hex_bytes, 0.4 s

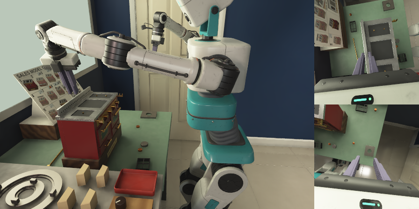R -31 246 1222, -19 98 -4, 5 5 100, 52. L -359 276 830, 4 94 35, 99 0 -11, 14. Base. Camera 592, 0 38 92, 100 1 0

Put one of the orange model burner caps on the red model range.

8D07C17BA7A6805834978800800800800800800E40800800800
